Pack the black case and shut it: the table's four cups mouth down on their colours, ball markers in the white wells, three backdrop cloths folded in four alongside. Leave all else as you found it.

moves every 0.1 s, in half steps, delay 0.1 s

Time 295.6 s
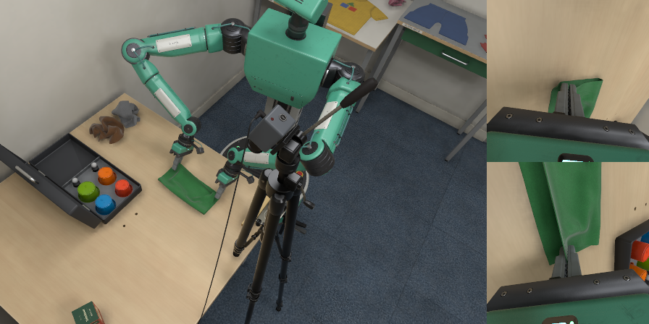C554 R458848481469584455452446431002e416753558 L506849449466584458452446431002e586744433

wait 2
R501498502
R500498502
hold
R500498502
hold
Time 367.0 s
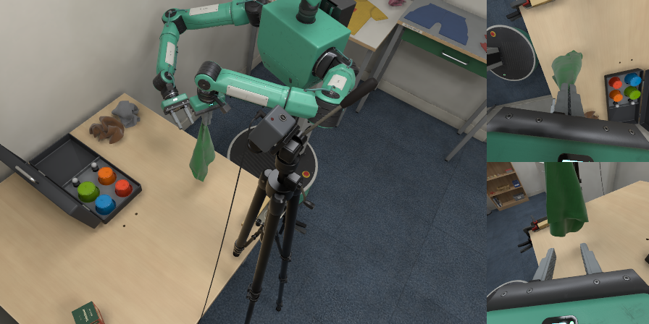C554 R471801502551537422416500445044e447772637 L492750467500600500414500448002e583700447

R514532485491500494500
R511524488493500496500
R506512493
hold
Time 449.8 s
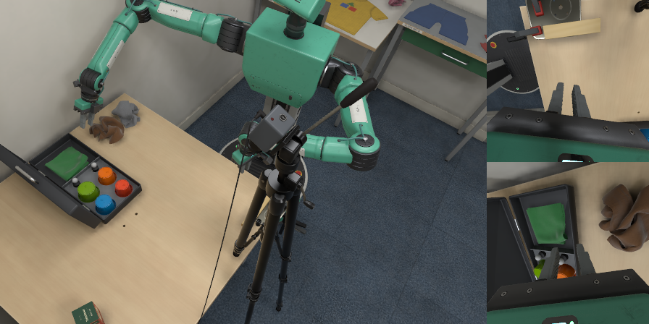C554 R364815509478592467544540580031e415733606 L530799453500600500423500436016e618724426

R524494529512472501500e503514519
R524494529512472501500e504516517
R526494529514470501500e504514517
R524492529514470503500e502510515
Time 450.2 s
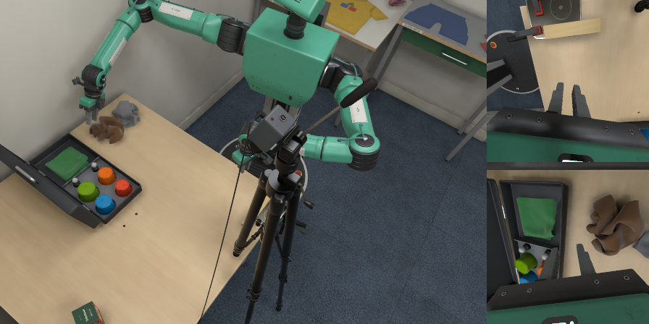C554 R369814514483594472526532591031e417736611 L530799453500600500423500436016e618724426

R524494529514472501500e503508513
R524494529514472501500
R524494529514470501500
R524492529512470503500
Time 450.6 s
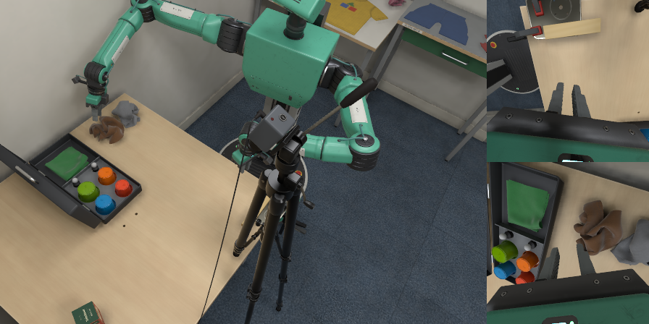C554 R373814520487597478505523597031e418738615 L530799453500600500423500436016e618724426

R524492529512472503500
R522494528512474501500
R518494525512476501500
R514496518510482500500
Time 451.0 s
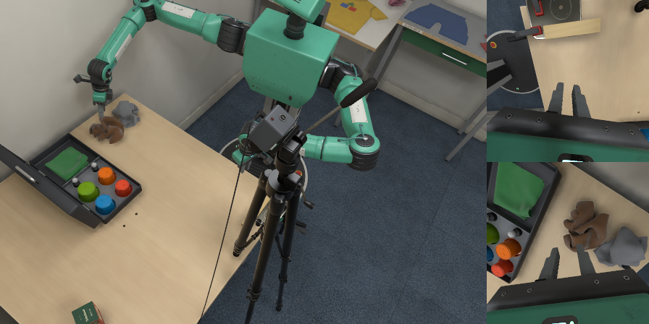C554 R377813526489598484486514598031e419740619 L530799453500600500423500436016e618724426

R510496511504490501500
hold
R502498500500500500500
R502498500
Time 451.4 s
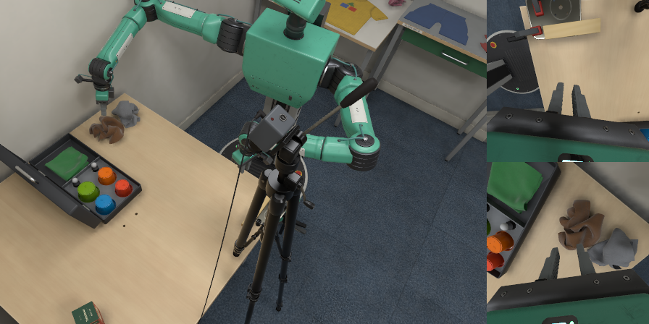C554 R378813527490598485482513597031e420740619 L530799453500600500423500436016e618724426

R504498501
R508496508501494502500
R513496514501486502500
R519496521503478505500
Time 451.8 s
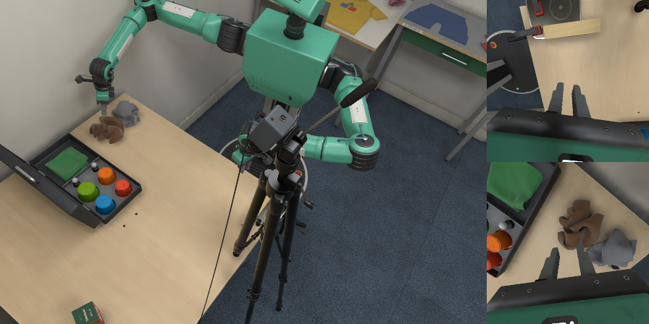C554 R379813528490598486477511597031e420741621 L530799453500600500423500436016e618724426

R524498529502472507500e510506525
R525498531502470507500
R525498531505468505500
R524496529505470505500
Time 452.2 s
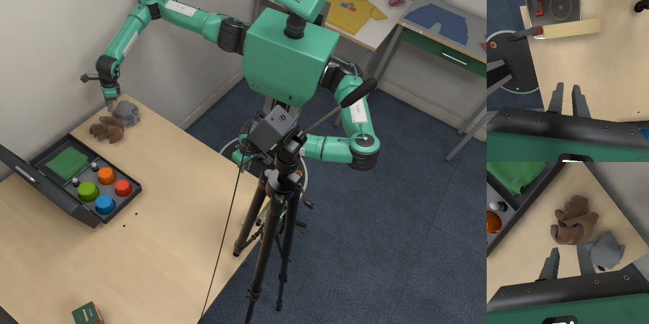C554 R384813534488598486457507590031e424743627 L530799453500600500423500436016e618724426

R526496529504470507500
R526498529502470507500
R525498531503468505500
R525498531505468505500
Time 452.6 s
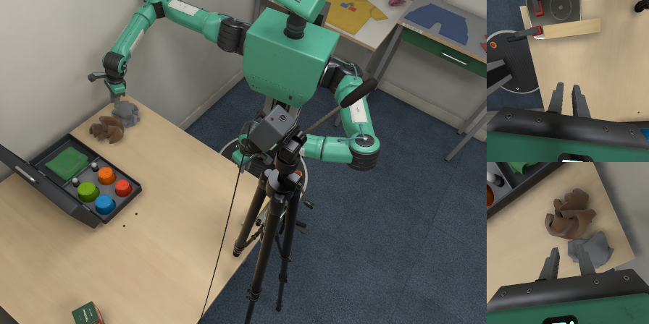C554 R388813540487598486438503578031e428745635 L530799453500600500423500436016e618724426

R526496529505470505500e520518526
R521496522503476505500e518512525
R516498518501482504500e514508518
R510498511501490502500
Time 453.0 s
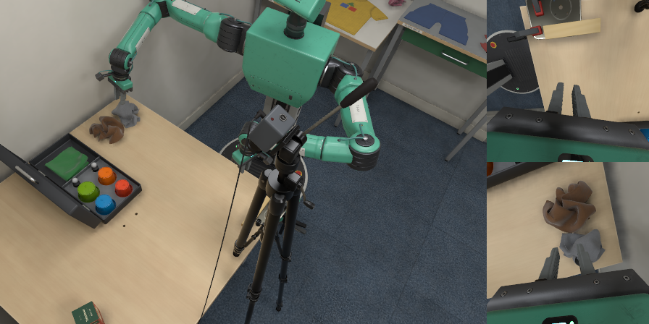C554 R393813545485598486425498566031e433748640 L530799453500600500423500436016e618724426

hold
hold
hold
R504498501
R503498497 L504498499 B500500499
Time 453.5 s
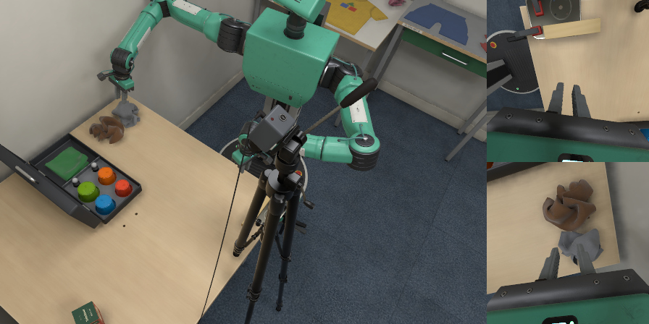C554 R393813545485598486424498564031e433748640 L530799453500600500423500436016e618724426

R502498490500498500500 L507498496 B499500497
R502498482 L510498492500498500500 B497500495
R502496476500496500500 L513498491500496500500 B496500493
R501496471 L515498489500496500500 B496500491
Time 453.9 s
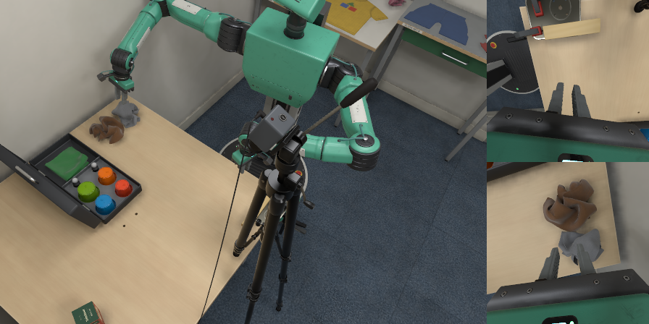C554 R393813545486598486423498564031e432747640 L530799453500600500424500436016e618724427

R501498463500496500500 L516498485500496500500 B495500489
R501498455500494500500 L517500480500494500500 B494500487
R502496449500494500500 L520500478500494500500 B493500485
R503496445500494500500 L524498477500494500500 B492500484
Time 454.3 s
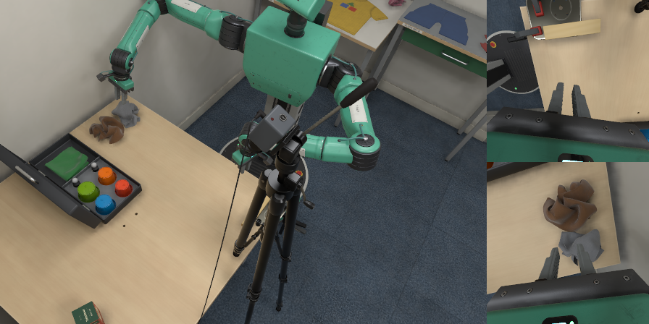C554 R393813545486598486423498564031e430743640 L530799452500600500424500435016e618724427

R503498439498492501500 L525498475500492500500 B491500482
R502498435498492501500 L528498472500492502500 B491500481
R503498431500492500500 L528498470500492500500 B490500479
R502496424500490500500 L531498468500492500500 B489500478
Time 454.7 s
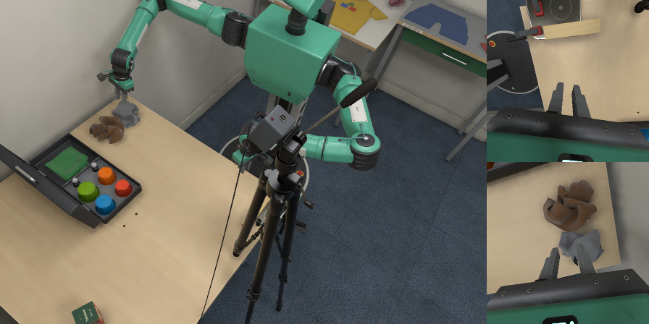C554 R393813544486598486423498564031e428739639 L531799452500600500424500436016e619725428

R503498422500490500500e466474423 L531498467498490500500 B489500477
R503496420500490502500e467468419 L533498467498490500500 B489500476
R502496416500490502500 L533498465500490500500 B489500476
R501496416500490500500 L533500465500490500500 B488500475
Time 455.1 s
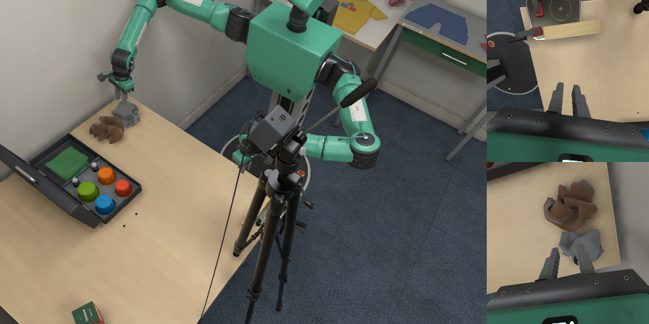C554 R393813544485598486423498564031e427733638 L530799452500600500424500435016e619725429

R503498414500490500500 L534498463500490500500e535496501 B488500475
R503496414498490500500 L534498463500490500500 B488500474
R504496417498490500500 L533498465500490500500 B488500475
R504498419500490500500 L533500465500490500500 B488500476
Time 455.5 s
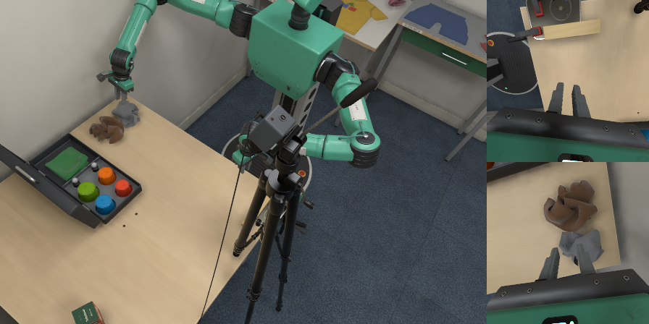C554 R393813545486598486423499564031e429730637 L530799452500600500424500435016e619725430

R502498418500490502500 L533498465500490500500 B488500476
R503496420500492502500 L533498467500490502500 B489500477
R503498422500492502500e486492418 L531498467500490500500 B489500477
R502498426500490500500e488492423 L531498468500492500500 B490500478
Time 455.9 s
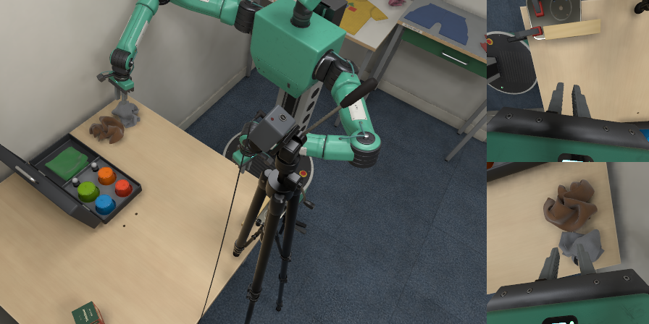C554 R393813544486598486423498564031e432728635 L531799452500600500424500435016e620725431

R501496430500492500500 L526498469500492500500 B490500479
R502496436498492500500 L525500473500492500500 B491500481
R502496441498492501500 L525500475500494500500 B492500482
R501498447500494502500 L522498479500494500500 B492501484
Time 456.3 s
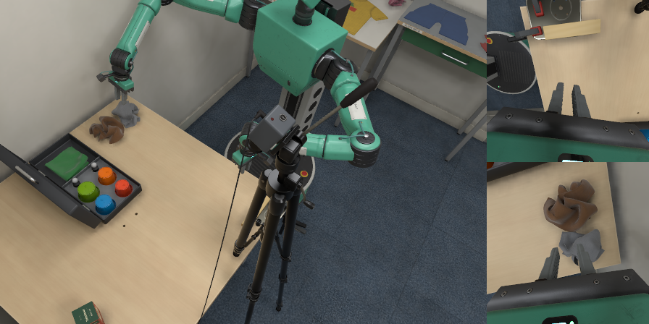C554 R393813545486598485423498564031e435728634 L530799452500600500424500435016e620726432

R502498451500494500500 L519498480500494500500 B493500486
R502498457 L519498482498494500500 B494500488
R502498466500496502500 L516498485498496500500 B495500489
R501500473 L511500488500498500500 B496500491
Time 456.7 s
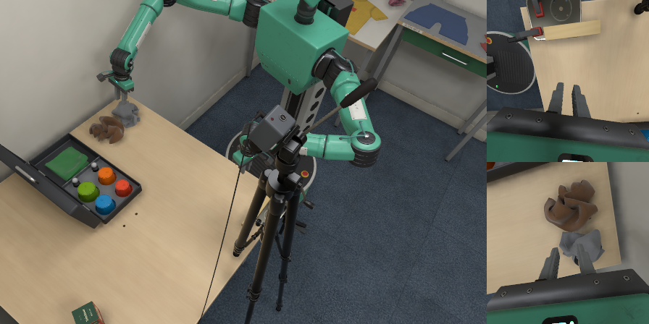C554 R393813544486598486423498564031e438729633 L531799452500600500424500435016e620726432

R501496480500498500500 L511500490500498500500 B497500493
R501496486500498500500 L507498496500498500500e502494500 B498500496
R502498492
L502498500
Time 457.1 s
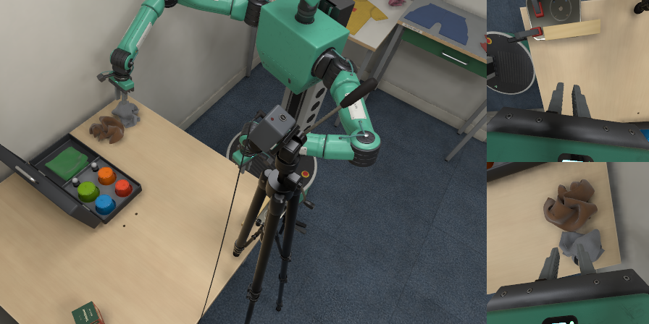C554 R393813544485598486423498564031e439729632 L531799452500600500424500435016e620726433

hold
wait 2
R502498500
R499498496 L504498501 B499502498
R497498489500498500500 L504498501500498500500 B498505494
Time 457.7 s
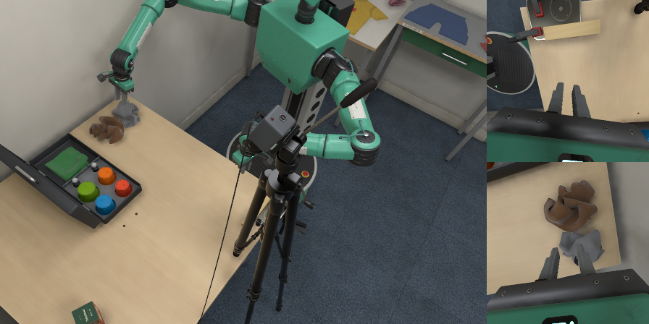C554 R393813544485598486423498564031e439729632 L531799452500600500424500435016e621726432

R494496482500496500500 L506498501500496500500 B497509490
R492496475500494500500 L508498500500494500500 B496511488
R490498473500494500500 L508500500500494500500 B496512486
R490498473500494500500 L506500501500494500500 B495513485
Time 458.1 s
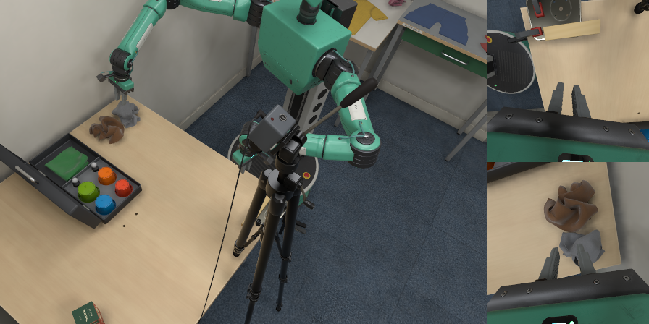C554 R393813544486598486423498564031e444731630 L531799452500600500424500435016e620726429

R489498477500494502500 L505498503500494500500 B496512486
R491498479 L506498501 B496511488
R494496484500496500500 L504498501500496500500 B497508491
R496500493 L502498500 B498505494
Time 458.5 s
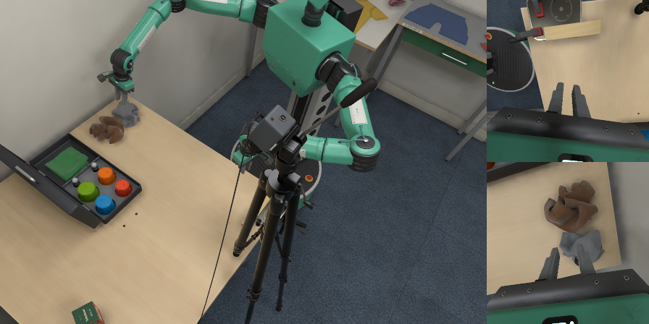C554 R393813544485598486423498564031e450732627 L531799452500600500423500436016e619726426

hold
hold
hold
hold
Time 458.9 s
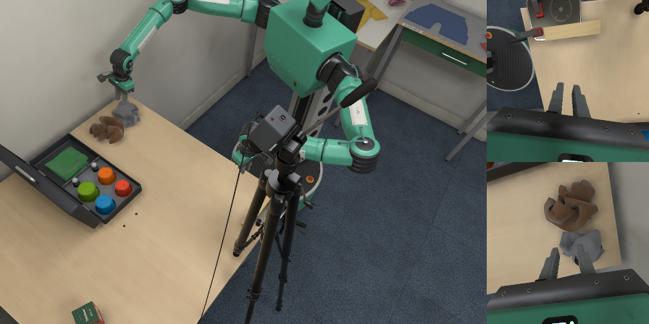C554 R393813544486598486423498564031e450732627 L531799452501600500424500435016e619726426

hold
R504500507499494504500
R505504512498486508500
R508506518499478512500
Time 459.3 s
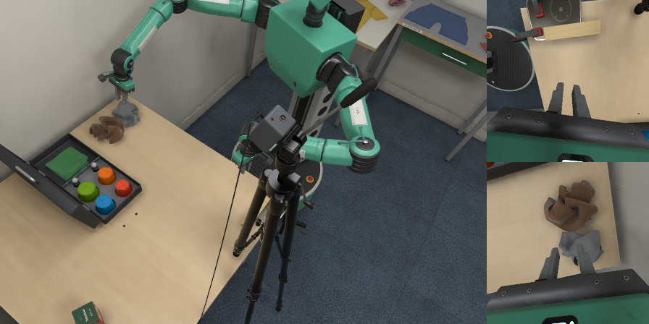C554 R393813545484598485420496560031e450732629 L531799452501600500424500435016e619726426

R509506523499472514500
R508506525498470516500
R508508527498470516500
R508508525496470517500
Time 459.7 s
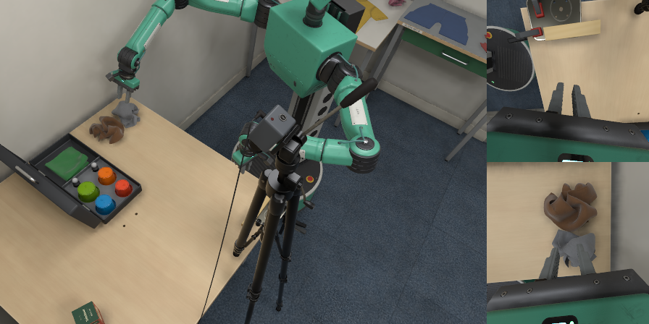C554 R395815550477595480411487543031e451732638 L531799452501600500424500435016e619726426

R509508523496470516500
R511508523498470516500
R510508525498470516500
R509508523498470516500
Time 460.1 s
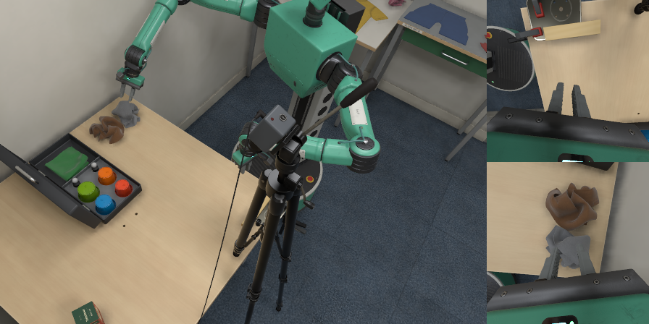C554 R396817555471591472406477523031e452733648 L531799452501600500424500435016e619726426

R509510523498470516500
R509512521498470518500
R509512523499472518500e508502527
R509512521501474521500
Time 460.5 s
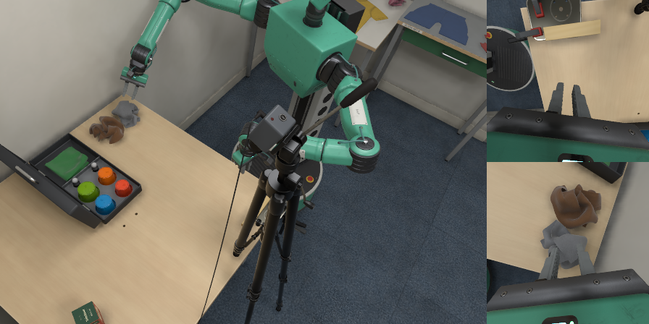C554 R398820559466587465407465503031e454735655 L531799452501600500424500435016e619726426

R508510518503474521500
R508512518503474521500
R505514520504474524500
R505518520504476524500
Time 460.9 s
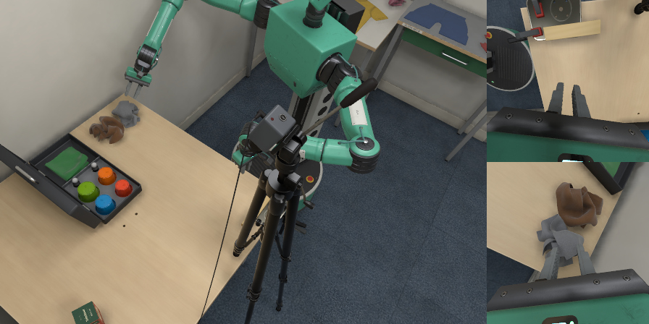C554 R399823563459582460415450485031e456736661 L531799452501600500424500435016e619726426

R506516518504476524500
R508516516505474522500
R508516518503474521500
R508516518502476523500
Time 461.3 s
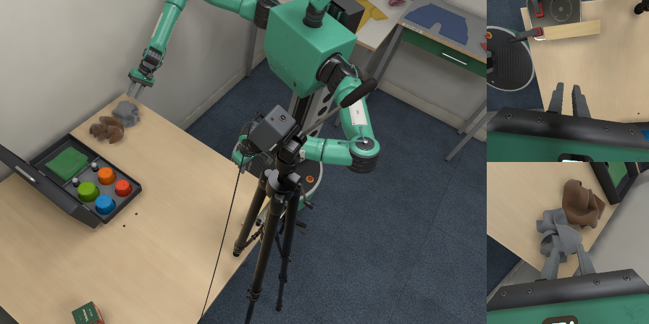C554 R400827567454576455428438469031e458739666 L531799452501600500424500435016e619726426

R506514518504476524500
R506516518504474524500
R508516516503476521500e513530522
R509514515503480519500e513528522
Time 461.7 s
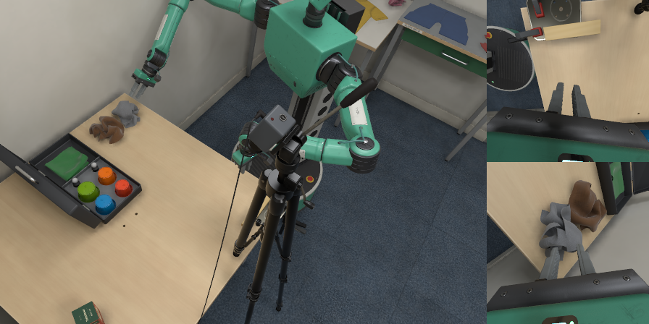C554 R401831570450570448446428455031e461744671 L531799452501600500424500435016e618726426

R505508512502484515500e509524513
hold
R501498502
hold
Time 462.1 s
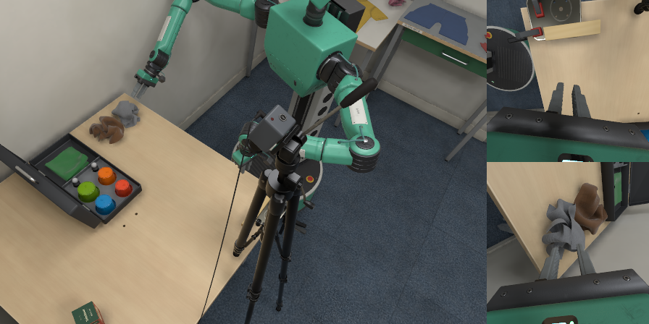C554 R401832572450567446454426451031e463746674 L531799452501600500424500435016e618726426

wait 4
R500498502
hold
hold
hold
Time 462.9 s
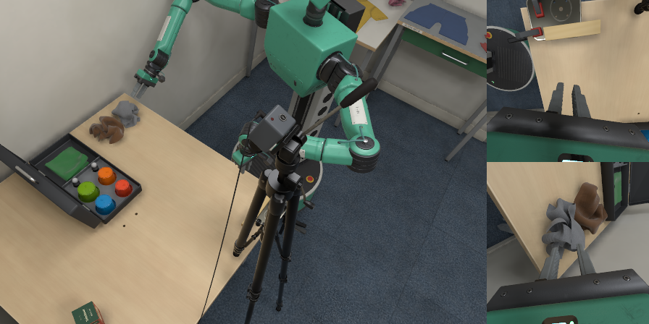C554 R401832572450567446454426451031e463746674 L531799452501600500424500435016e618726426

R494500499497496503500
R488502497494494507500
R480508497492490508500e504532501
R476510496489488510500e508546502
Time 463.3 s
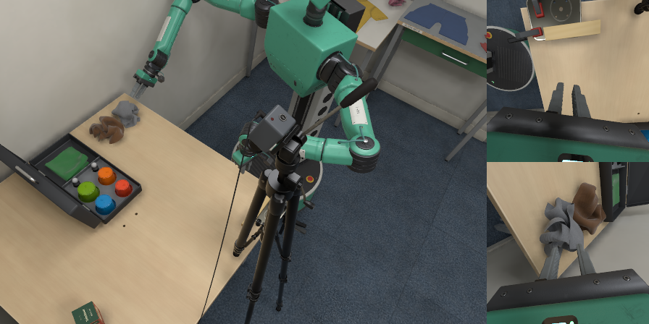C554 R399833571449564442458423452031e463750674 L531799452501600500424500435016e618726426

R474510496487488509500
R479508495489492510500
R484510492494494507500
R488510491
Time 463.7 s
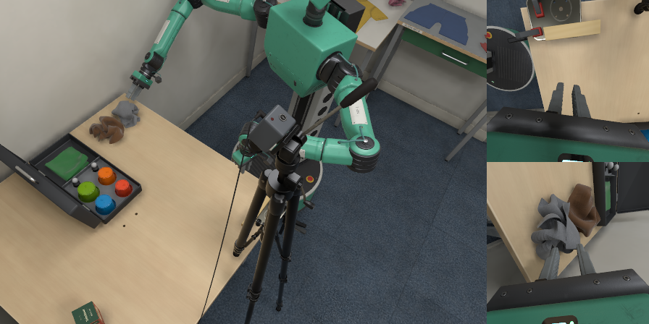C554 R394836570450556434467417455031e464757674 L531799452501600500424500435016e618726426

R490504491
R494504492
hold
hold
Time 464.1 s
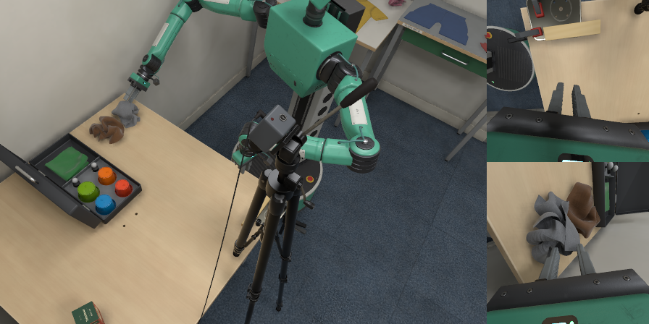C554 R391837569450556433467417455031e463758672 L531799452501600500424500435016e618726426

hold
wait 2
R500496498
R497496495498502500500e498508493
R496494493e496508491
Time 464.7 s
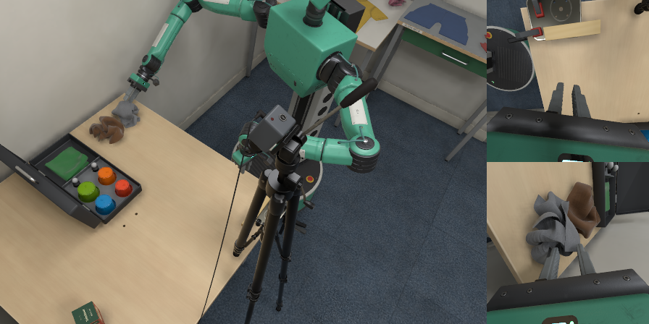C554 R391837568450556434467417455031e463759671 L531799452501600500424500435016e618726426

R494496490500502498500e493504486
R491492487
R493496488
R496496491
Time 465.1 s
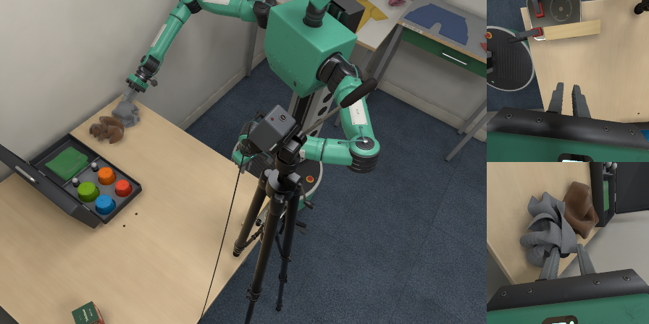C554 R389836566450556434466417456031e462759669 L531799452501600500424500435016e618726426

R498496493
hold
hold
R502498500
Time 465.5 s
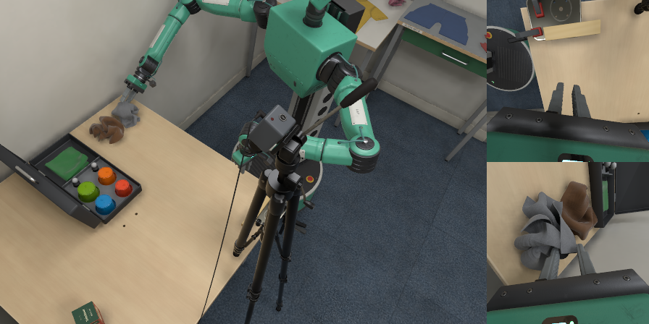C554 R388836565450556434466417456031e462759668 L531799452501600500424500435016e618726426

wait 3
R502494500
R501490502e500500500
R500488502e502504500
R501490502500498500500
R501490502
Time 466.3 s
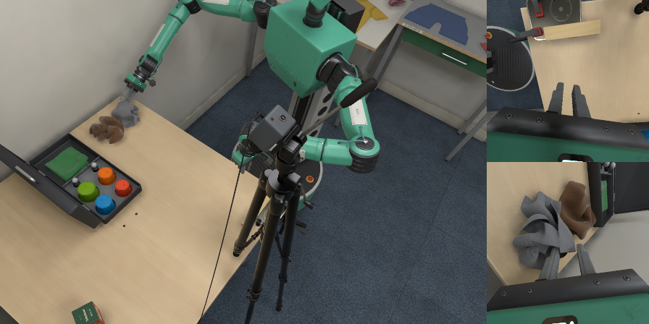C554 R388835565450556434466417455031e462758669 L531799452501600500424500435016e618726426

R500488502
hold
R502494499500500502500
hold
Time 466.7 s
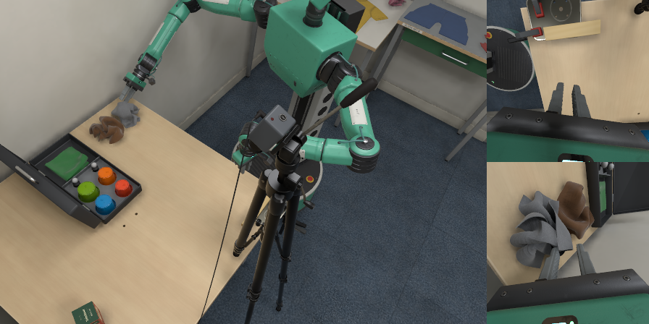C554 R388833565451556434466417455031e462757669 L531799452501600500424500435016e618726426

hold
R500498498
R501500496
R500500492
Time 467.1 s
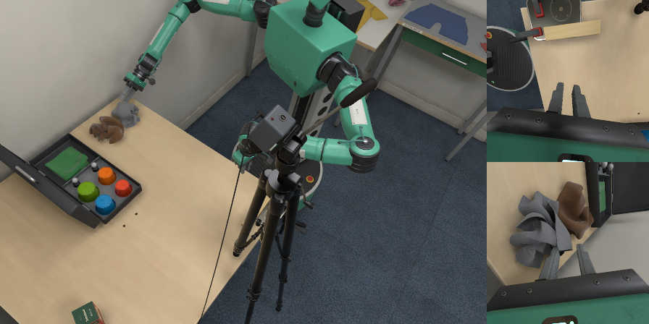C554 R387833565450556434467417455031e462758669 L531799452501600500424500435016e618726426

R498498491
R498498491
R498498491
R498498491
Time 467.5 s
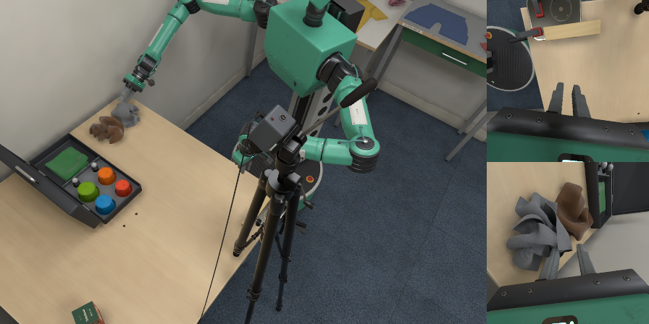C554 R387834563450556434467417455031e461758667 L531799452501600500424500435016e618726426

hold
hold
R502496499
hold
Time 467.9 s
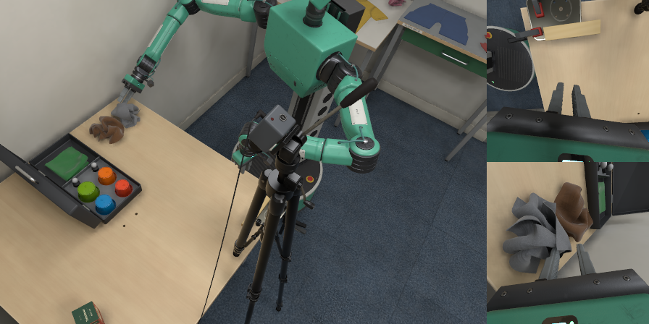C554 R386834562450556434467417455031e461758666 L531799452501600500424500435016e618726426

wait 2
R504500499
hold
R506502500
R509504498500500498500
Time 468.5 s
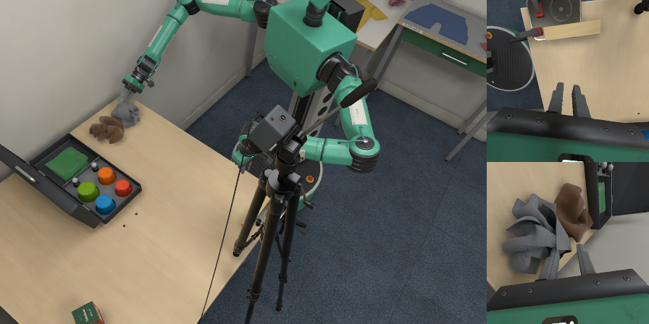C554 R386834562450556434467417455031e461759666 L531799452501600500424500435016e618726426

R511504499
R509502498
R506502500
R506502500
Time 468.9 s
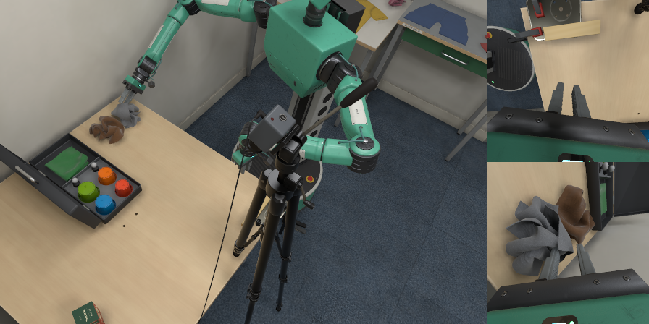C554 R388835562451556434466417455031e461759666 L531799452501600500424500435016e618726426

R504500499
hold
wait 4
R502500499
R502502499
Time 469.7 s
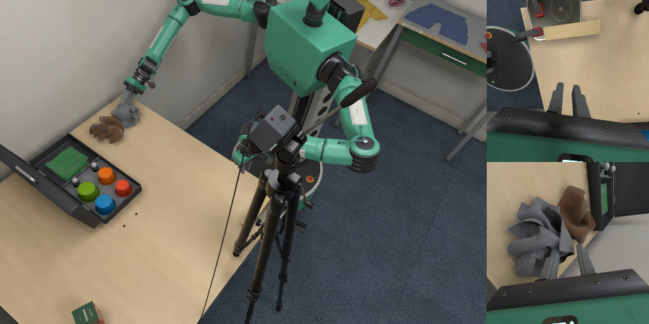C554 R388835561451556434466417455031e461760666 L531799452501600500424500435016e618726426

R503504497500500502500
R503504497
R505504497
R502502499
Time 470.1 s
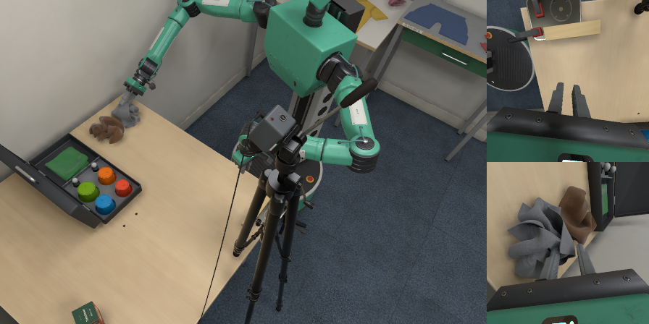C554 R388837561450556434467417455031e461762666 L531799452501600500424500435016e618726426

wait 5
R504498501
hold
hold
hold
